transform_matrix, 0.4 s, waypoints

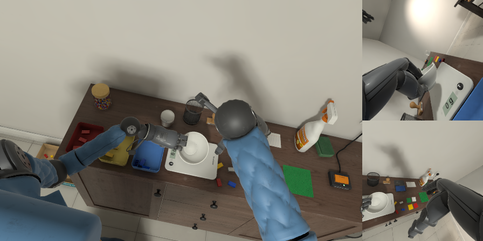R 549 35 449, 0 0 -100, 100 0 0, 96, tips 17 -13 122, 29 106 123, 6 107 125, -18 107 121. L 554 223 101, 61 -11 -79, -43 79 -45, 0, tips 17 -38 122, 24 -53 125, 6 -52 124, -14 -59 120. Camera 177 -103 1003, 42 39 -82, 81 -58 14
right matrix: 0.000 1.000 0.000 0.549 1.000 0.000 0.000 0.035 0.000 0.000 -1.000 0.449; gripper: 0.096; thumb: 0.017 -0.013 0.122; index: 0.029 0.106 0.123; middle: 0.006 0.107 0.125; ring: -0.018 0.107 0.121
left matrix: -0.668 -0.429 0.608 0.554 -0.608 0.786 -0.113 0.223 -0.429 -0.445 -0.786 0.101; gripper: 0.000; thumb: 0.017 -0.038 0.122; index: 0.024 -0.053 0.125; middle: 0.006 -0.052 0.124; ring: -0.014 -0.059 0.120

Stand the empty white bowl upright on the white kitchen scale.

right matrix: 0.000 1.000 0.000 0.548 1.000 0.000 0.000 0.035 0.000 0.000 -1.000 0.449
left matrix: -0.656 -0.522 0.546 0.565 -0.719 0.652 -0.242 0.209 -0.230 -0.551 -0.802 0.091; thumb: 0.022 -0.071 0.105; index: 0.022 -0.029 0.112; middle: 0.006 -0.042 0.119; ring: -0.014 -0.053 0.118
